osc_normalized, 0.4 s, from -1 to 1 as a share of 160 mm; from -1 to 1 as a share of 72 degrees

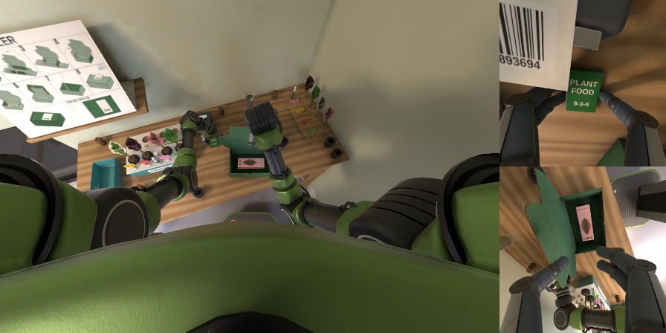R 455 -16 314, 4 9 -100, -99 10 -3, 40, tips 0 -29 145, 12 28 146, -12 28 146. L 603 221 17, 0 0 -100, 26 -97 0, 50, tips 0 33 145, 12 -34 146, -12 -33 146. Base. Head 0 69. Camera 89 1 910, 36 0 -93, 0 -100 0

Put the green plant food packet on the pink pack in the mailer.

[0.248, -0.508, 0.116, 0.026, 0.008, -0.047, 0.45, 0.000, 0.018, 0.003, 0.000, -0.014, 0.004, 0.000, -0.014, 0.004, 0.005, 0.000, 0.252, 0.000, 0.000, 0.000, 0.29, 0.000, -0.008, 0.001, 0.000, 0.008, 0.001, 0.000, -0.001, 0.002, 0.000, 0.000, 0.000, 0.000, 0.000]
